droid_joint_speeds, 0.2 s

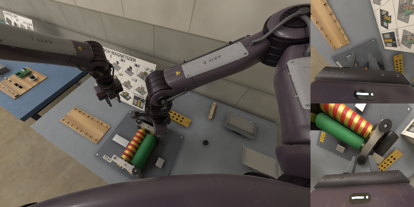R joints 106 20 -116 118 -65 4 94, 364 -50 978, 0 -1 -100, 100 2 0, 36. L joints 122 16 -145 94 -44 27 -170, 528 149 1002, 0 0 -100, 43 -90 0, 36. Torso joints 810. Base. Camera 130 -8 1511, 58 -7 -81, -12 -99 0

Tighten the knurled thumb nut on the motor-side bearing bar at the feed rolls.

[0.25, -0.12, -0.25, 0.04, 0.30, 0.11, -1.92, 0.67, 0.01, 0.00, 0.00, 0.00, 0.00, 0.01, 0.00, 0.67, -0.004, 0.000, 0.000, 0.00]
